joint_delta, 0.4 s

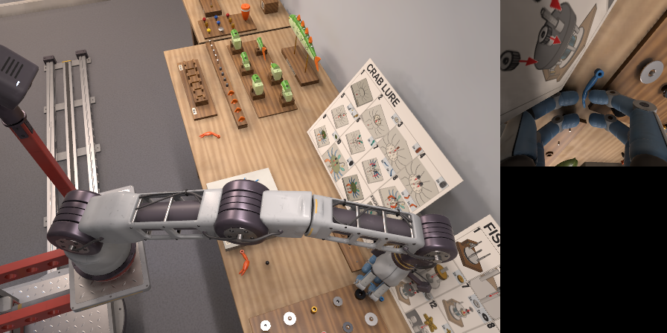R joints 25 64 34 -3 98 121, 954 -313 3, -26 7 -96, -80 -57 18, 12, tips 18 -13 129, 18 15 131, -18 14 130, -18 -14 130. Torso joints 242. Camera 577 -514 929, 18 55 -82, 95 -30 1

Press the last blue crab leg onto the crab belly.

R501502494499506499496t500502501i500496500m500497500r500503500
